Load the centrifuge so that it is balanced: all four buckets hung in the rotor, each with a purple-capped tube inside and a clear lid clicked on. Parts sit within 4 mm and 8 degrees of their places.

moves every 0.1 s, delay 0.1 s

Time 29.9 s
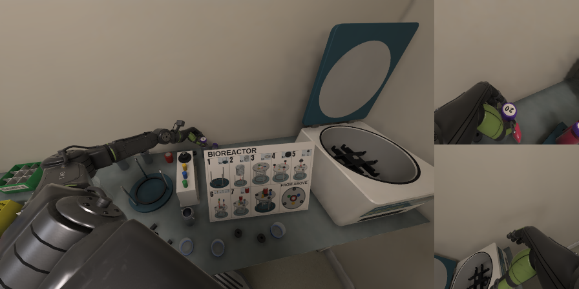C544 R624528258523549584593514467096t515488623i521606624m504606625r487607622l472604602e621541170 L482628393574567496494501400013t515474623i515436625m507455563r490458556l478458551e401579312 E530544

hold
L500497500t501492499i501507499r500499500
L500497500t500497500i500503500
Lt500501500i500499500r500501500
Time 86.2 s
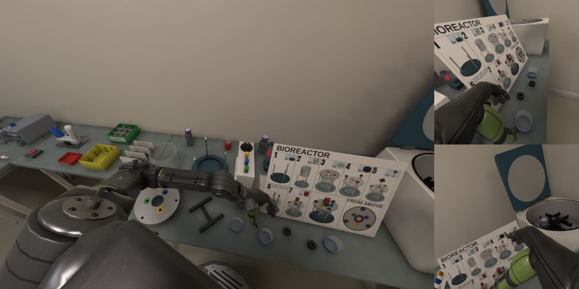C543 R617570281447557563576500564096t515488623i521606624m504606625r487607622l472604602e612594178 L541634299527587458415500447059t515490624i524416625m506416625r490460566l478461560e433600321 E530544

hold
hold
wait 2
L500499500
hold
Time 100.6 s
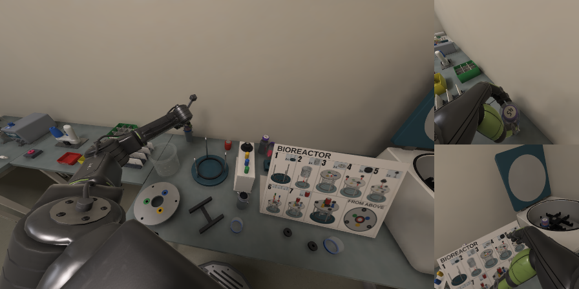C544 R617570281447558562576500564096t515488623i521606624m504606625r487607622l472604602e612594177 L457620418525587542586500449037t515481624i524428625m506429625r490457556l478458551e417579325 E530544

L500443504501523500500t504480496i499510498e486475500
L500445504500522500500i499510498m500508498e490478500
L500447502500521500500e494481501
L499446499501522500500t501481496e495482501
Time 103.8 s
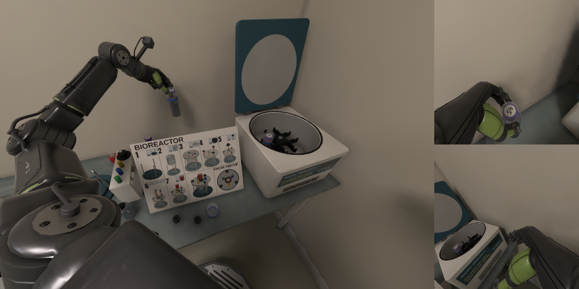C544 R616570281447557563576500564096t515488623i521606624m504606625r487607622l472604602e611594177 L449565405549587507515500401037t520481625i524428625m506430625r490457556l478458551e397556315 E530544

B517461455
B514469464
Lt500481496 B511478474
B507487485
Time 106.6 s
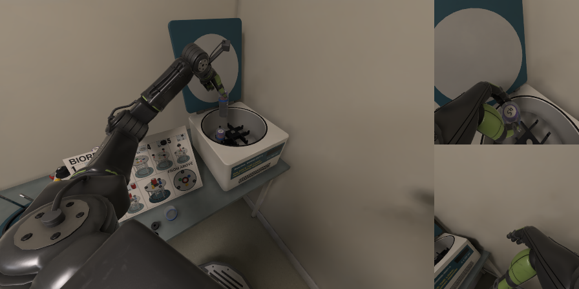C544 R617570281447557563576500564096t515488623i521606624m504606625r487607622l472604602e611594178 L506568408549587510520499402037t519481625i524428625m506430625r490457556l478458551e437564338 E530544

L559518509500497499500
L555519509500496500500
L544517508501497500500
L530513506
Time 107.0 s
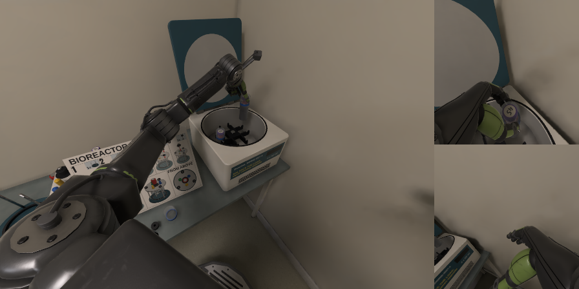C544 R616570281447557563576500564096t515488623i521606624m504606625r487607622l472604602e611594178 L532576413548587512525499403037t519481625i524428625m506430625r490457556l478458551e461564340 E530544

L514507504
hold
hold
L497499499
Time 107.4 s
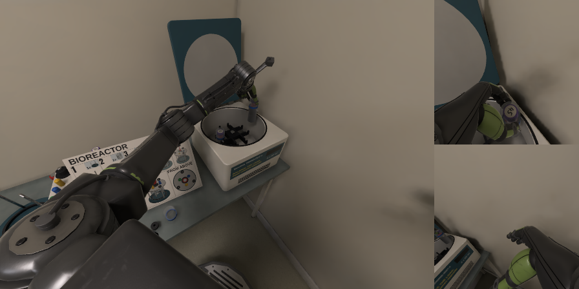C544 R616570281447557563576500564096t515488623i521606624m504606625r487607622l472604602e611594178 L544581416548587513526500404037t519481625i524428625m506430625r490457556l478458551e469564339 E530544

hold
hold
hold
hold
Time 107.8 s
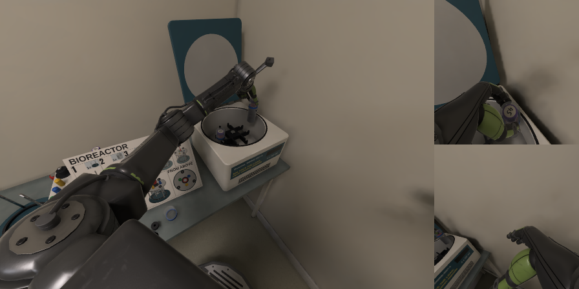C544 R616570281447557563576500564096t515488623i521606624m504606625r487607622l472604602e611594178 L544581416548587514526500404037t519481625i524428625m506430625r490457556l478458551e469564339 E530544

L495511498500499502500
L492524496500499504500e494510499
L491531494500500503500e490515499
L490530494e486517498
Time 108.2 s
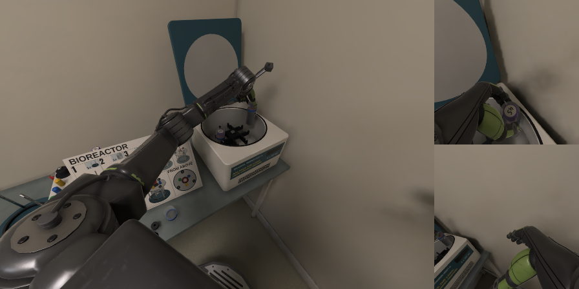C544 R616570281447557563576500564096t515488623i521606624m504606625r487607622l472604602e611594178 L542587415545588514527501404037t519481625i524428625m506430625r490457556l478458551e468566339 E530544

L487530492
L483528491500500501500
L486525492
L491523495
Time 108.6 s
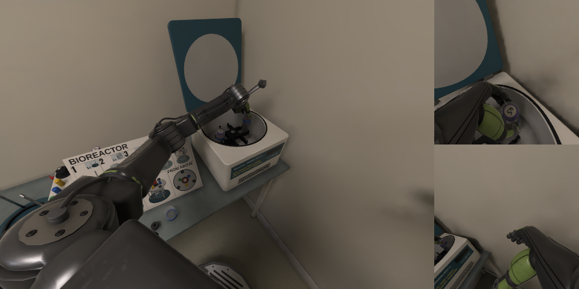C544 R616570281447557563576500564096t515488623i521606624m504606625r487607622l472604602e611594178 L538599413544589514527502404037t519481625i524428625m506430625r490457556l478458551e460574338 E530544

L495521498
L498518499
L499509499
L498506499
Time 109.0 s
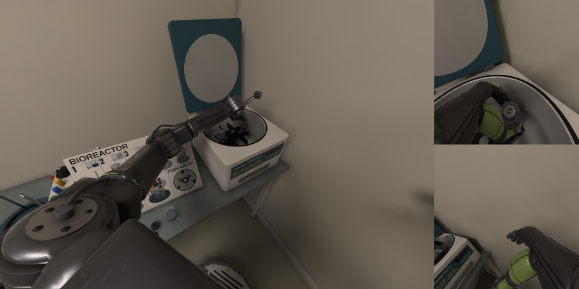C544 R616570281447557563576500564096t515488623i521606624m504606625r487607622l472604602e611594178 L535609411544589514527502404037t518481624i524428625m506429625r490457556l478458551e458579337 E530544

Lt503482496i498510498m500509496
hold
hold
Lt502486498i499507499m500506498
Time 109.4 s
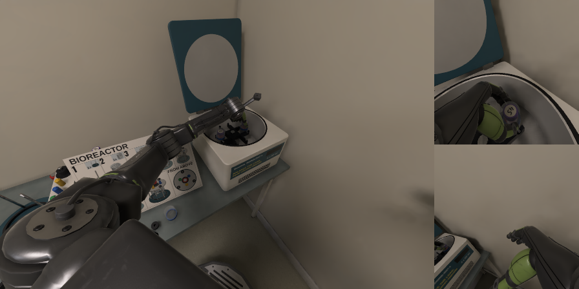C544 R616570281447557563576500564096t515488623i521606624m504606625r487607622l472604602e611594178 L535611411544589514526502404037t518481624i524428625m506430624r490457556l478458551e458580337 E530544

L498499500t500495500i500502500m500502500
Lt500501500i500499500m500499500
Lt500503500i500497500m500497500
Lt500504500i500495500m500495500
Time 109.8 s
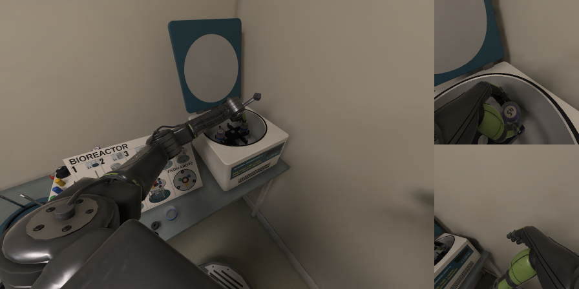C544 R616570281447557563576500564096t515488623i521606624m504606625r487607622l472604602e611594178 L535611411544589514527502404039t518483625i524428626m506429625r490457556l478458551e458579337 E530544

Lt498509500i500489500m500488501r500502504l501502503
Lt497508500l500501503
Lt497504500r500502507l500501504
Lt498500500r500500504l500501502
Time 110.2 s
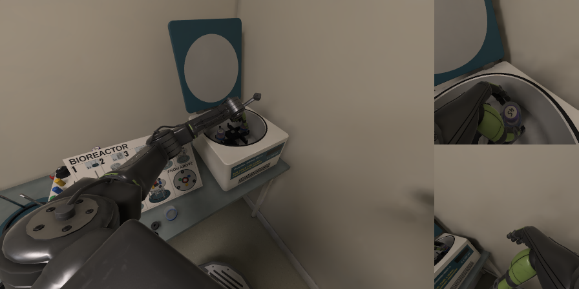C544 R616570281447557563576500564096t515488623i521606624m504606625r487607622l472604602e611594178 L535611411544589514527502404058t517491625i524418626m506419625r490459559l478459553e458579337 E530544

Lt499498500r500500503l501502504
Lr500500502
L498498499r500500502l501500504
Lr500500502l500500502
Lr500500502
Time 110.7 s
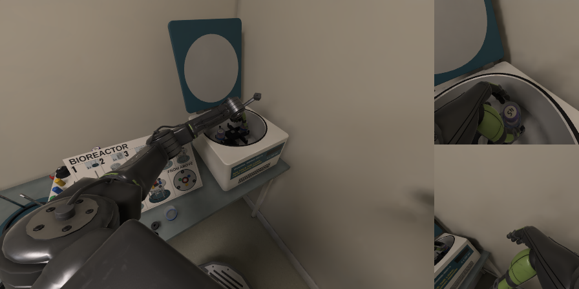C544 R616570281447557563576500564096t515488623i521606624m504606625r487607622l472604602e611594178 L535610411544589514527502404059t515490625i524416626m506417625r490459564l479461558e458579337 E530544

hold
Lr500501501
L499491499
L499477499
L499467495500502499500
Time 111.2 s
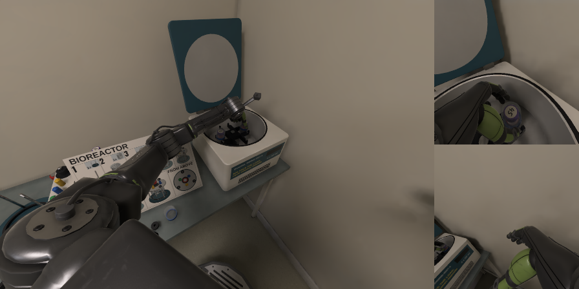C544 R616570281447557563576500564096t515488623i521606624m504606625r487607622l472604602e611594178 L535609411544589514527502404059t515490625i524416626m506417625r490460566l478461559e458579337 E530544

L499465487500504499500e491487504
L499470475500508498500e482492502
L499479461500514497500e474500499
L500484451500517496500
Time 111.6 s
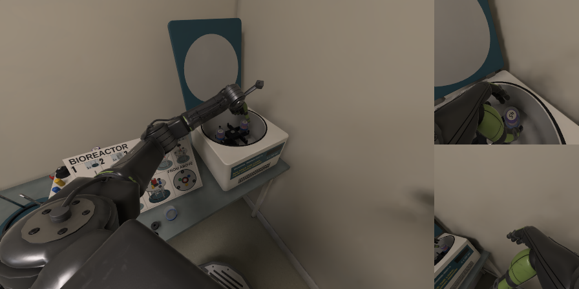C544 R616570281447557563576500564096t515488623i521606624m504606625r487607622l472604602e611594178 L535596405546588511521502402059t515490625i524416626m506417625r490460566l478461559e454575338 E530544

L501484447499519496500
L501484447499519495500
L501484447499518495500
L500485453498516495500
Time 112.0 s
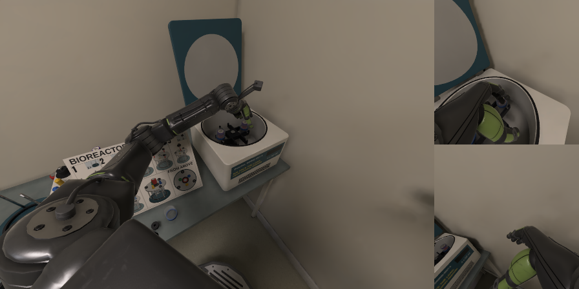C544 R616570281447557563576500564096t515488623i521606624m504606625r487607622l472604602e611594178 L537589384552585498495501400059t515490625i524416626m506417625r490460566l478461559e442577336 E530544

L500488462498513496500
L499492475499509497500e490497498
L499497489
hold
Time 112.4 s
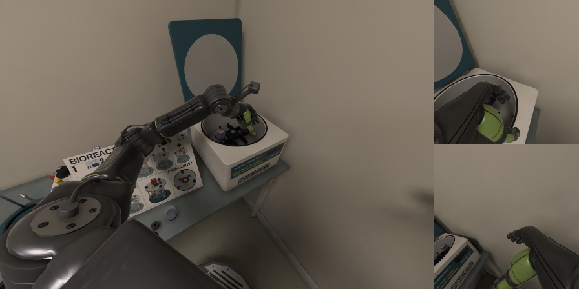C544 R617570281447557563576500564096t515488623i521606624m504606625r487607622l472604602e611594178 L537584367556582487476501403059t515490625i524416626m506417625r490460566l478461559e436577335 E530544

hold
hold
hold
hold
B497503500
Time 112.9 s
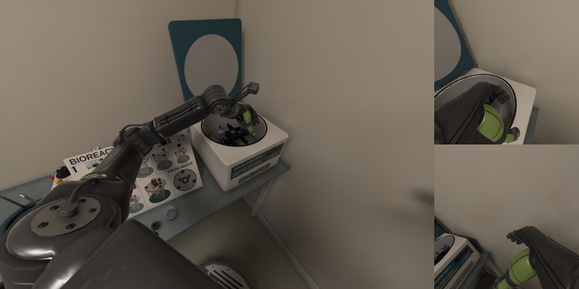C544 R617570281447557563576500564096t515488623i521606624m504606625r487607622l472604602e611594178 L537584366556582486475500403059t515490625i524416626m506417625r490460566l478461559e435577335 E530544

B491508500
B484513500
B477519501
L495497498 B471524501
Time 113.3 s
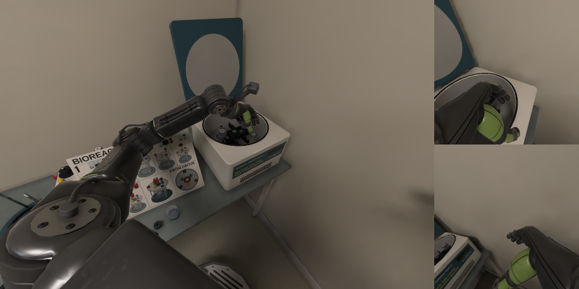C544 R616571281447557562576501564096t515488623i521606624m504606625r487607622l472604602e610594177 L537584366556582486475500403059t515490625i524416626m506417625r490460566l478461559e433576334 E530544

B466529501
B462532500
B457536501
B453539501
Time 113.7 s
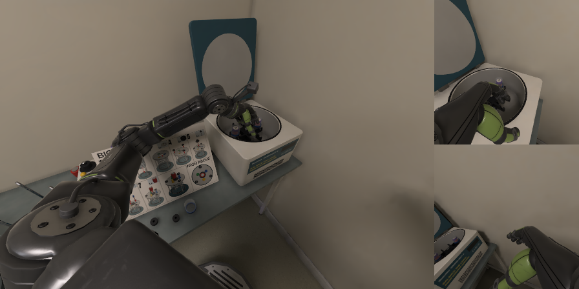C544 R616570281447557563576500565096t515488623i521606624m504606625r487607622l472604602e608594177 L537584366556582486475500403059t515490625i524416626m506417625r490460566l478461559e432576334 E530544

B450542501
B448544501
B447546501
B446546501
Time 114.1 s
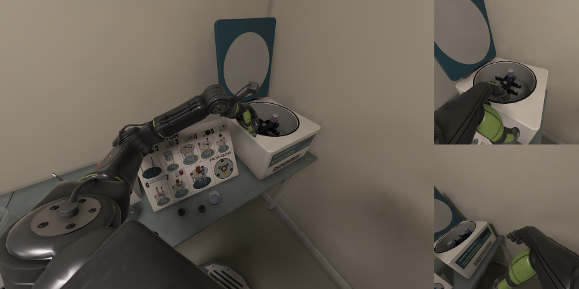C544 R616570281447557563576500564096t515488623i521606624m504606625r487607622l472604602e607594177 L537584366556582486475500403059t515490625i524416626m506417625r490460566l478461559e431576333 E530544

B446545501
B447544501
B449543501
B452541501
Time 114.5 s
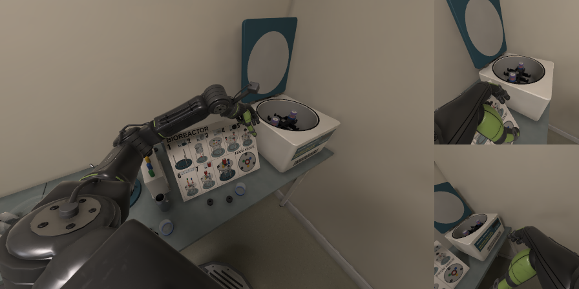C544 R617570281447557563576500564096t515488623i521606624m504606625r487607622l472604602e612594178 L537584366556582486475500403059t515490625i524416626m506417625r490460566l478461559e436576335 E530544

B455538501
B459535501
B463531501
B469526500
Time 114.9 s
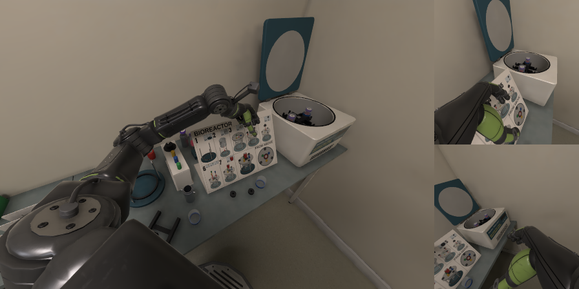C544 R617570281447557563576500564096t515488623i521606624m504606625r487607622l472604602e612594178 L538584367556582486475500403059t515490625i524416626m506417625r490460566l478461559e436577335 E530544

B474522500
B480517500
B487511501
B494505500
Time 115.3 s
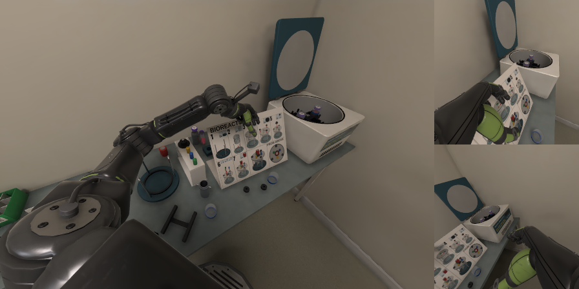C543 R617570281447557563577500564096t515488623i521606624m504606625r487607622l472604602e611594178 L538584367556582486475500403059t515490625i524416626m506417625r490460566l478461559e435577335 E530544

hold
hold
hold
hold
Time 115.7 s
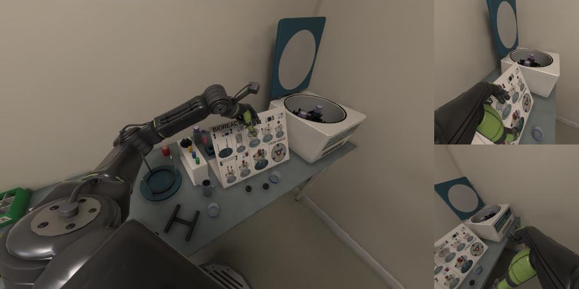C544 R617570281447557563577500564096t515488623i521606624m504606625r487607622l472604602e612594178 L538584367556582486475500403059t515490625i524416626m506417625r490460566l478461559e436577335 E530544

hold
hold
hold
hold
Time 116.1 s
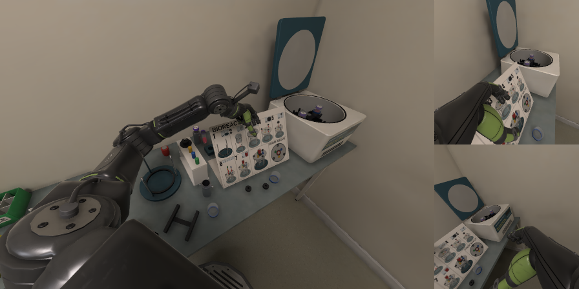C544 R617570281447557563576500564096t515488623i521606624m504606625r487607622l472604602e611594178 L537584366556582486475500403059t515490625i524416626m506417625r490460566l478461559e435576335 E530544

hold
L500501499
L507514495500497502500
L515530490501495503500
